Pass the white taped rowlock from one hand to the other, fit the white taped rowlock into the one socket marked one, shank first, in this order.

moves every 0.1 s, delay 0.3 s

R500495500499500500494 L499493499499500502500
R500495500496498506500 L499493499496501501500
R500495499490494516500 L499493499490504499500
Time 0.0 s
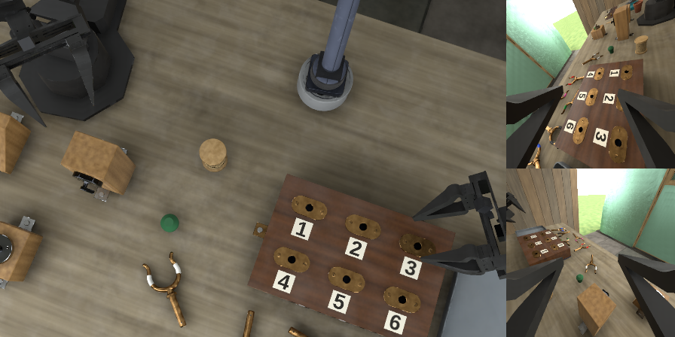C577 R439669309543530415413487452066 L560689266412543478496538592066

R500495499483489531500 L499494499483508497500
R501495499476484544500 L498494499476511495500
R501495500472481553500 L498493499471513494500
R501495500469480557500 L498493499469514494500
R500495499469479558500 L498493500469515494500
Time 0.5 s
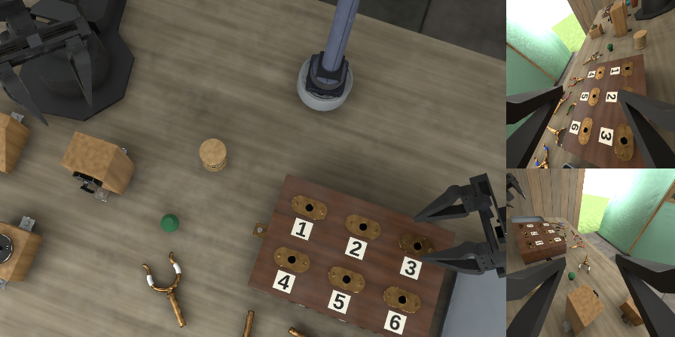C577 R439669309543530415427457448060 L560689266412543478504551586066

R500495499468479559500 L498493500469515494500
R500496499469479559500 L498493500469515494500
R499495499469479558500 L498493499469515494500
R500497497476481547500 L498493499469515494500
R501499493487485529500 L499493499469514493500
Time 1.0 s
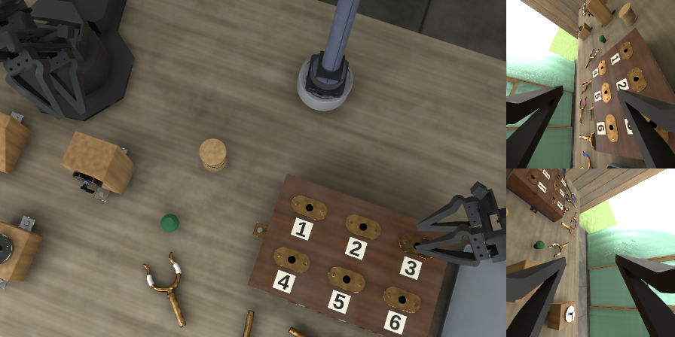C577 R439669309543530415494407464060 L560689266412543478524578557066

R503503486499487513500 L499494498469514493500
R507505478508487505500 L499493498468514493500
R513509473512484504500 L498492499468515494500
R516514468513481506500 L498492499468515494500
R516517465512480509500 L498492499468515494500
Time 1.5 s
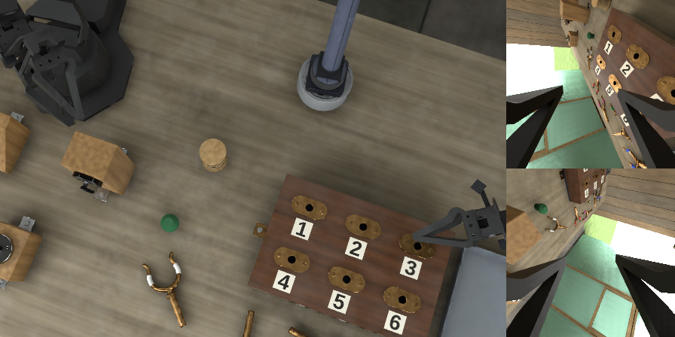C577 R440673305547537420549413488060 L560689266412543478543590508066

R515519461510481510500 L498492499469515494500
R517521458508480512500 L498492499469514494500
R520524454506479513500 L498492499469514494500
R521526450503479513500 L498492498468515494500
R521529448501479513500 L498492499468515494500
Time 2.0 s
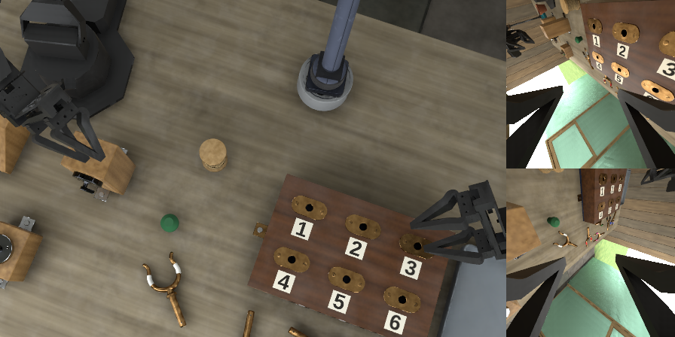C577 R445682292560557443561422487060 L560689266412543478548578460066

R521531447499479513500 L498492499468515494500
R520533446497479513500 L498492499469514494500
R521535445495478513500 L498493499469514494500
R522537445493478512500 L498493499469514494500
R524539445493479511500 L498493500469515494500
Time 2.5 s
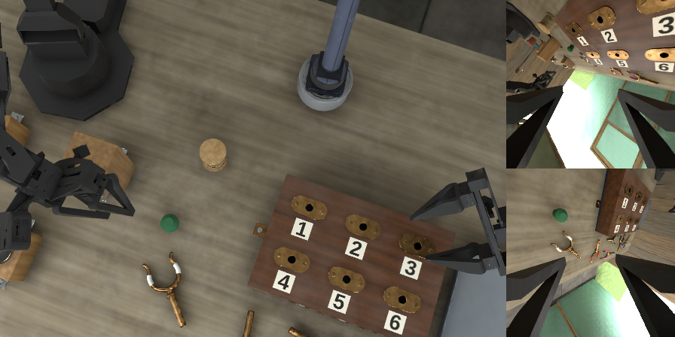C577 R452695275562569463575434501060 L560689266412543478543550425066

R524541445492480511500 L498493500469515494500
R523541449493482509500 L499493500469515494500
R520540457494485507500 L499493499469515494500
R516533468496489505500 L499493499472513494500
R511523478498493503500 L499494499476511495500
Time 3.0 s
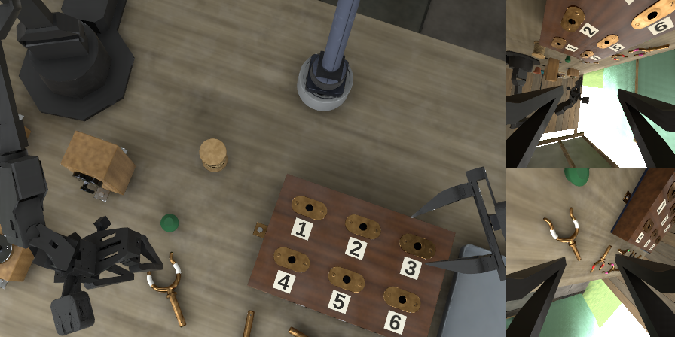C577 R461715254558578477581449530060 L560689266412543478526504403066

R508511486 L499493498482507497500
hold
R504495493497498500500
hold
hold
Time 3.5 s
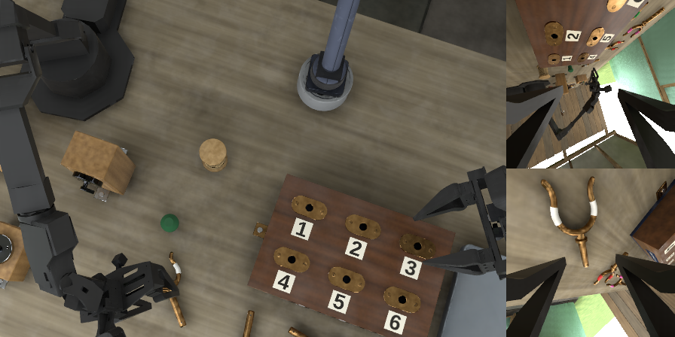C577 R464727247556581483580453537060 L560689266413543478511473404066

hold
R504492495497499499487
R506494493497498499500
R509497490496498498484
R512503486495498497500
R514508484495498497492
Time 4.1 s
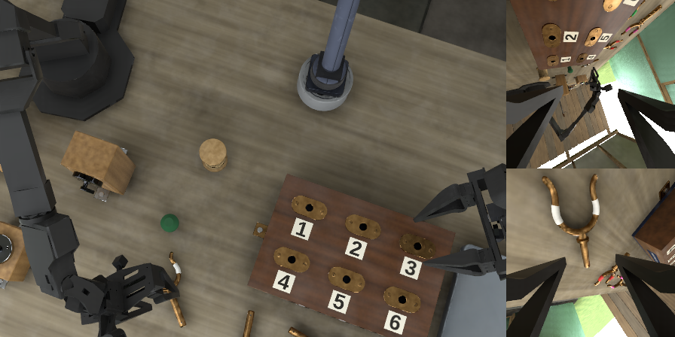C577 R464728246556581483580453538051 L560689266413543478511472404066

R514512485495498497500
R513512487496499498492
R512508490
R510503492497499499488
R508500494
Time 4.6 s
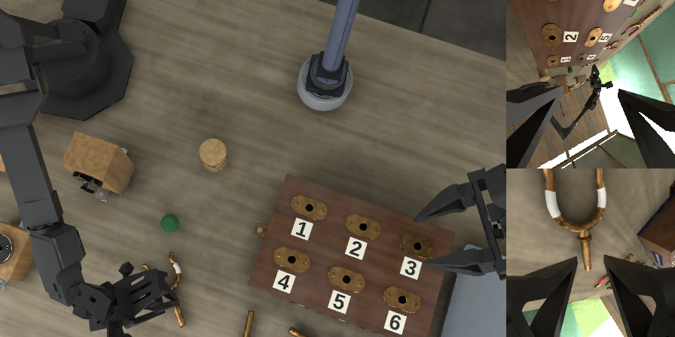C577 R467733243558580483578452541027 L560689266413543478511472404066

R506498496497499499485
R504496496
R504496497
hold
hold
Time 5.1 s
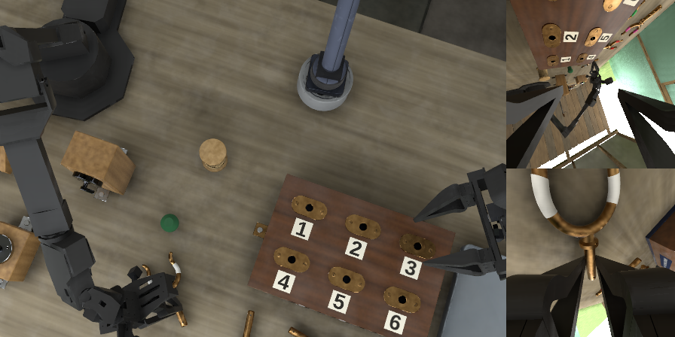C577 R469737242558579482578452541011 L560689266413543478511472404066

R503487498 L494491501498503500500
R504477499500500499500 L490489502498506498500
R510460500504502498500 L482484503497510494500
R519442500508505496500 L476480503496513490500
R528431498510507495500 L473479503493514486500
R534433499512508495500 L472480503491514483500
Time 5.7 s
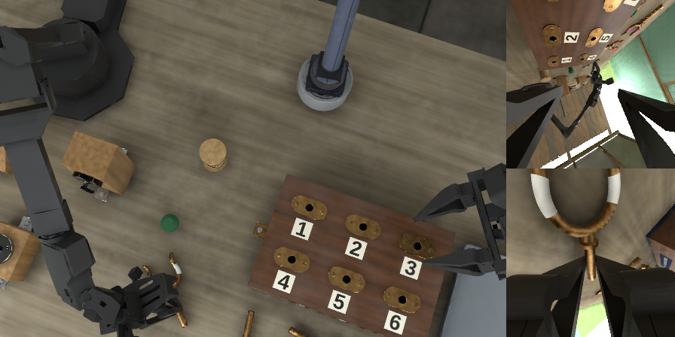C577 R469737243558580484578451539011 L559689266413545480507472404066

R535440500514508497500 L472481502488512481500
R534445500515509498500 L472481501486509481500
R533450500515510500500 L472480499484505481500
R533456501516510501500 L473480497483502483500
R533463502516511502500 L473480496481499485500
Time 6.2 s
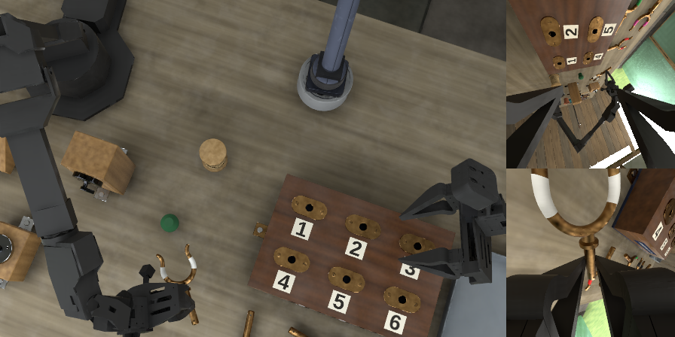C577 R478721244560580495580442516011 L550685268422562491485468406066

R534466503516511503500 L474480495479497487500
R534467504515512504500 L473480495478495489500
R535468504515512505500 L473480495478493491500
R535467504514513505500 L472480495477491494500
R534467504513513506500 L471481496477491497500
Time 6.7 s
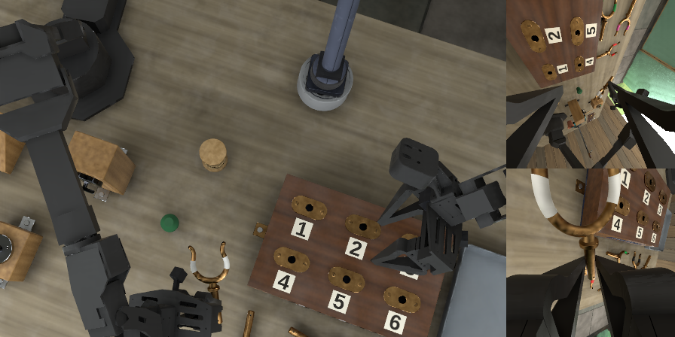C577 R489709246557582507582444487011 L540681267440576476476454415066

R532468504510513506500 L470482497476491499500
R528470503508511505500 L469484498477491500500
R523474502505509503500 L468488498479492502500
R516478501502506502500 L469492498482494502500
R510482500 L474495497487496502500
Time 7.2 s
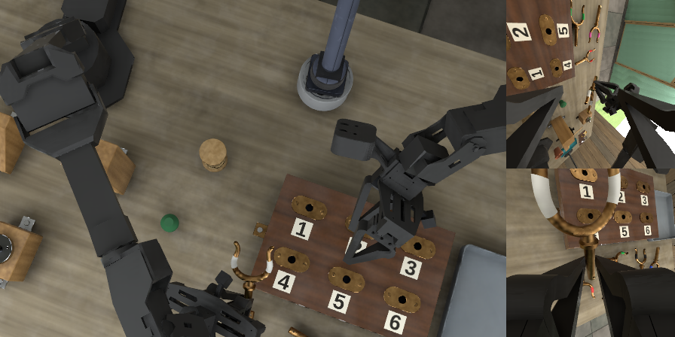C577 R501701247551585515581459459011 L530678266452571448481434428066

L480495497
L487493498
hold
L496489500498500503500
hold
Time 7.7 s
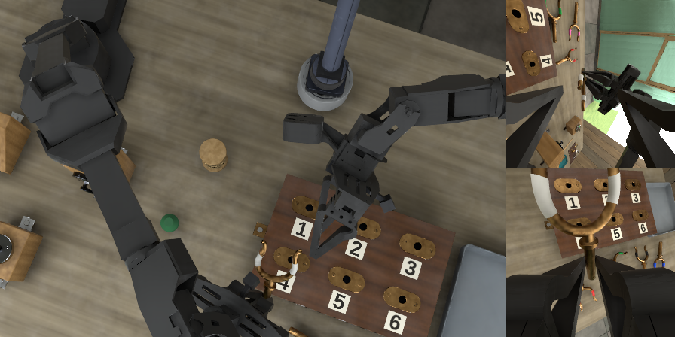C577 R505698248548586516580464452011 L521680265457560432485422440066

L497488501
hold
hold
L497497497501499503483
L496505492502498504474
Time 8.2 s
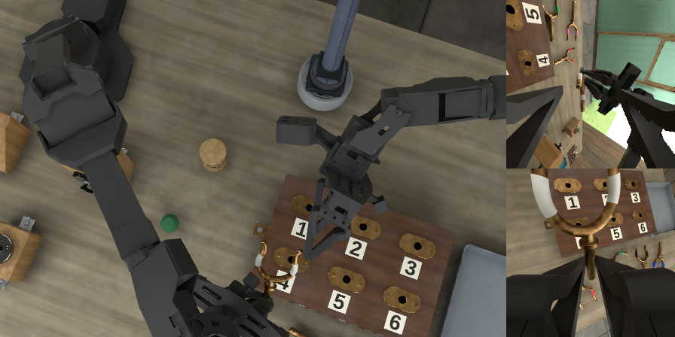C577 R505698248548586516580464451011 L520681265458559432485421441066

L494513486504498505500
L492519480505497507481
L491523477506496507500
L489523477506496507494
L488517478505497507500
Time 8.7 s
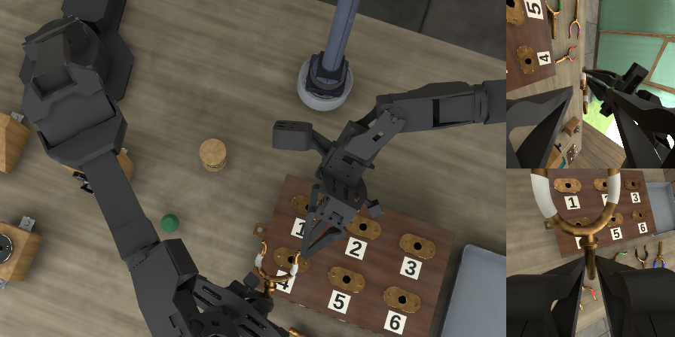C577 R505698248548586516580464451011 L518685262457560433488423438034

L487510479503498507494
L487502482501499506500
L489496486
L492492491499500504478
L494490494
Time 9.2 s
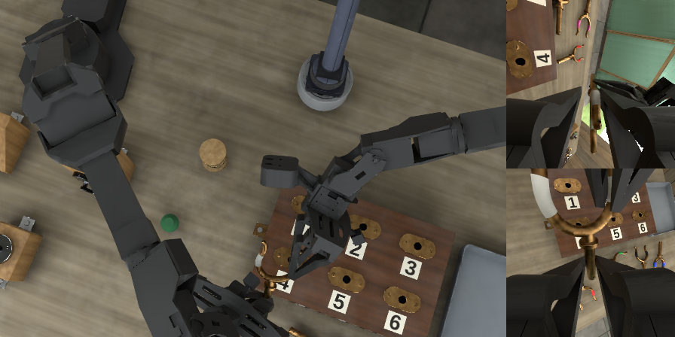C577 R505698248548586516580465452011 L514695255456562436495427432022

hold
hold
hold
hold
R505485501498500497527
hold
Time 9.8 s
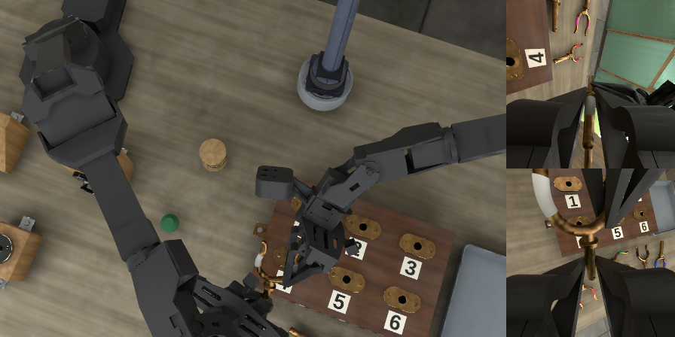C577 R505699248547587516580465451011 L513696253455562435496426433010

hold
hold
hold
hold
hold
hold
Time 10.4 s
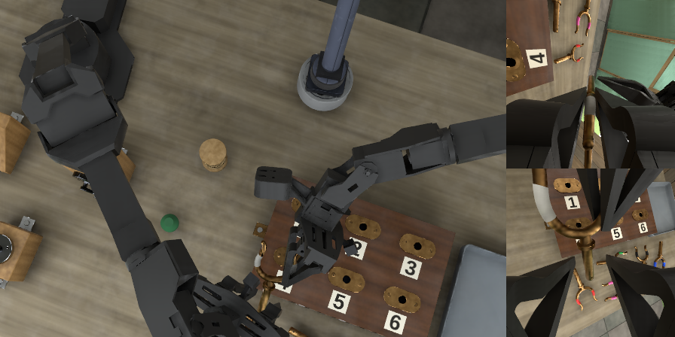C577 R505699248548586516580465451038 L513697253455562436495426432010

R499478499496501497500
R495470497496502497500 L497486499
R490460499499505495500 L499486502502498504500
R486452501503508494512 L502486507505496504500
R488455506508508494500 L506484515510493505500
R494464512513507495523 L508480522515491506500
R501475517517505496500 L510475529518489507500
R506485520520504497500 L511469531520489508500
R507494521522502499500 L512467531520488508500
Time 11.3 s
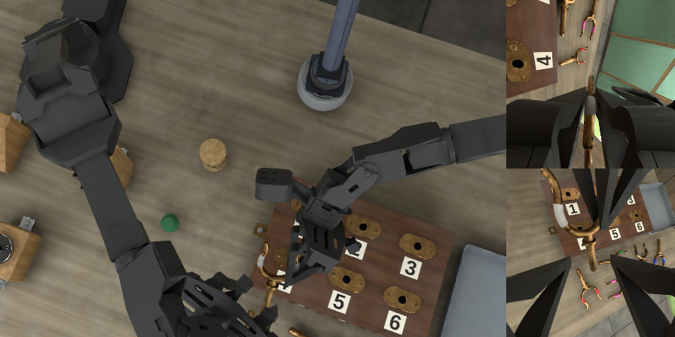C577 R502693249551584520575468442054 L515699254460567438498432427010

R507496521522501500500 L512469531521489507500
R507496521522500501500 L513470531522489506500
R507496522522499501500 L513471532522490505500
R508496522520498501500 L512472532522490505500
R508495521517497501500 L512473531522491504500
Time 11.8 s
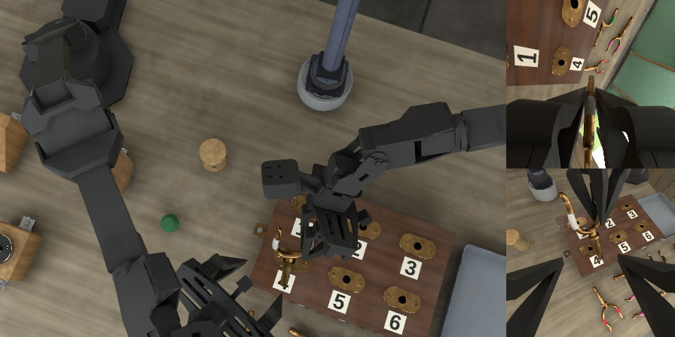C577 R504691256553575539572485432066 L520699265467581451510452413010

R508494517512497501500 L512475530522492503500
R506493512508497500500 L513478527522492503500
R505491508 L512483523520492503500
L509489518517493503500
R503490503 L506495513511496503500
